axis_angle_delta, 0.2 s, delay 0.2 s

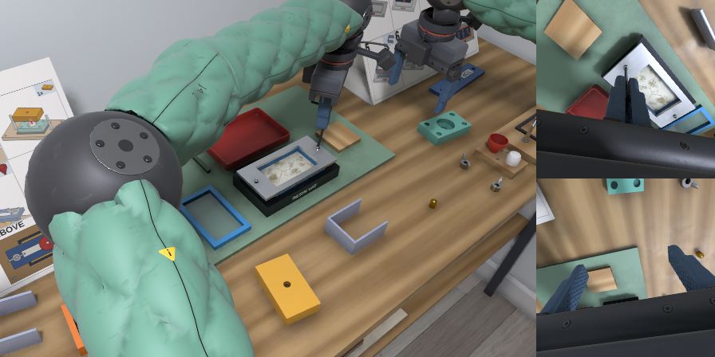R 718 -490 138, 0 0 -100, -100 -1 0, 100. L 773 -301 119, 0 1 -100, -56 83 1, 4. Base. Camera 302 246 667, 53 -48 -70, -63 -78 6

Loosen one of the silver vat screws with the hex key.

right position: 0.0 0.0 0.0
left position: 0.0 0.0 0.3; rotation: -0.06 -0.03 -1.00 5.0; gripper: 0.0
base: 0.0 0.0 0.0
